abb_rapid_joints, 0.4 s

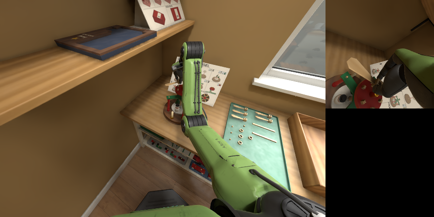R joints 56 -2 90 -107 -22, 659 -151 296, 8 -20 -98, 95 32 1, 5, tips 15 32 125, 15 61 126, 7 44 68, -10 41 60. Torso joints 668. Base. Camera 129 -8 642, 68 -6 -73, -9 -100 0
MoveAbsJ [56.5,-1.8,90.2,-107.3,-21.8], vmax, fine, tool0;
g_MoveTo 5.4;
Set_thumb [15.3,32.2,124.8];
Set_index [15.3,61.4,125.7];
Set_middle [6.6,44.0,68.5];
Set_ring [-9.7,41.4,60.4];
Set_torso [667.7];
Set_base [0.0,0.0,0.0];

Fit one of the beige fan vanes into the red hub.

MoveAbsJ [55.2,-1.9,90.6,-106.5,-21.8], vmax, fine, tool0;
g_MoveTo 0.0;
Set_thumb [16.0,37.9,123.5];
Set_index [15.6,56.5,124.3];
Set_middle [6.5,43.9,68.3];
Set_ring [-9.7,40.6,61.0];
Set_base [0.1,0.0,0.0];
